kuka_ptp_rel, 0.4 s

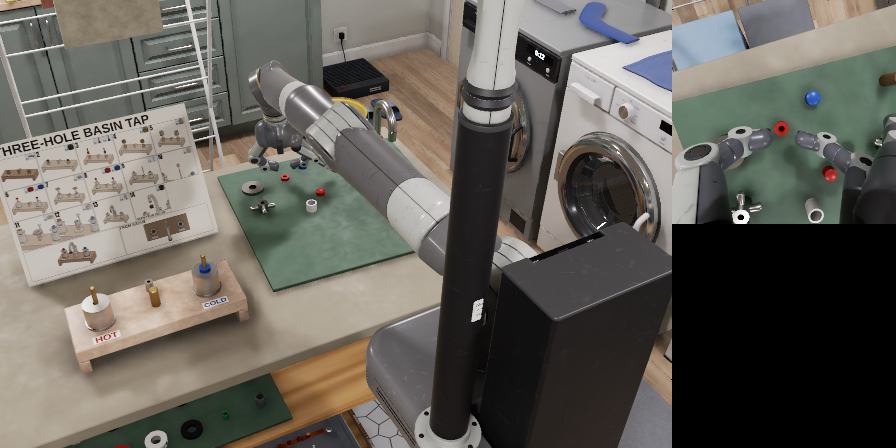R joints -12 75 -32 36 4 70 89, 889 -6 45, 23 -16 -96, -38 -92 6, 26, tips 0 -26 158, 30 124 157, 0 24 161, -30 125 157. Torso joints 813. Base. Camera -552 558 1054, 71 -35 -61, -45 -89 -2

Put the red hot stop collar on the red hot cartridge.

PTP_REL {A1 0.09, A2 1.71, A3 0.48, A4 0.15, A5 0.77, A6 -2.31, A7 0.98}
GRIP(26.5)
